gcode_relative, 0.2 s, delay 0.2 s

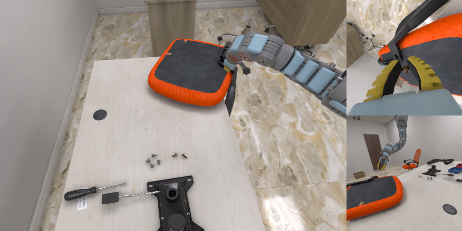R 572 -295 169, 28 -49 -83, 7 87 -49, 16. Base. Camera 242 542 854, 40 -48 -78, -78 -63 -2

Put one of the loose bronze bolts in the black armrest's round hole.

G91 G1 X5.8 Y-10.8 Z2.6 A-5.6 B6.9 C7.8 S12.7
